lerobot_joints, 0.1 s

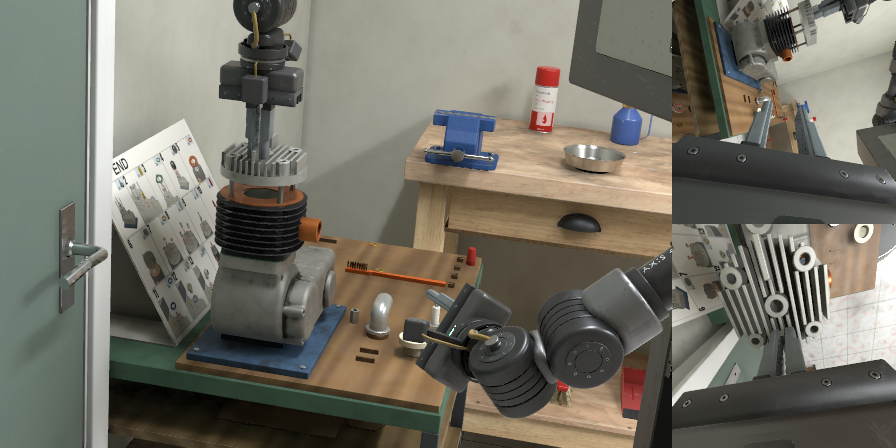R joints 102 2 -124 54 -70 29 -94, 652 -141 1141, -2 -2 -100, -85 53 0, 6. L joints 55 45 -96 64 3 67 -69, 537 224 1031, 1 -100 -9, -53 -8 84, 30. Torso joints 932. Base. Camera 1110 1360 1542, -35 -89 -31, -94 34 8
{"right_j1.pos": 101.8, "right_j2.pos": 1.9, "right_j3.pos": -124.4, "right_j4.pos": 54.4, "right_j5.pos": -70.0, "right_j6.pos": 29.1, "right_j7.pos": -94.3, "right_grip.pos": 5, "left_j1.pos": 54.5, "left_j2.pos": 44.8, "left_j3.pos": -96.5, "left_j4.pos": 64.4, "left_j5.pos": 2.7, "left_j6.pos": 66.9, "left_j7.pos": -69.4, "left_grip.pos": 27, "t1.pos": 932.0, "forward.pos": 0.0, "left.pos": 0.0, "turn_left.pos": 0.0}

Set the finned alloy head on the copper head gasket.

{"right_j1.pos": 99.9, "right_j2.pos": 1.7, "right_j3.pos": -124.8, "right_j4.pos": 54.0, "right_j5.pos": -68.9, "right_j6.pos": 27.8, "right_j7.pos": -93.9, "right_grip.pos": 0, "left_j1.pos": 54.5, "left_j2.pos": 44.9, "left_j3.pos": -96.5, "left_j4.pos": 64.6, "left_j5.pos": 2.7, "left_j6.pos": 66.8, "left_j7.pos": -69.5, "left_grip.pos": 27, "t1.pos": 932.2, "forward.pos": 0.0, "left.pos": 0.0, "turn_left.pos": 0.0}
